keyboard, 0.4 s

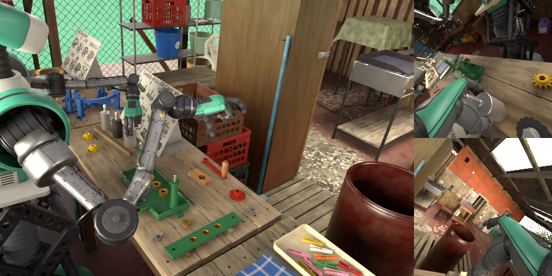R 97 457 915, 60 77 23, 71 -64 29, 96, tips 15 -12 123, 24 105 124, 6 106 125, -10 40 66, -21 39 60. L -289 740 1329, 0 100 0, -14 0 99, 48, tips 15 -16 124, 24 -79 125, 6 -79 125, -9 -41 58, -21 -40 52. Base. Camera 840, 4 49 87, 100 -8 0

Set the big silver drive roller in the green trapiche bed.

L> r20 s1 x14 ring -1 -1 -1
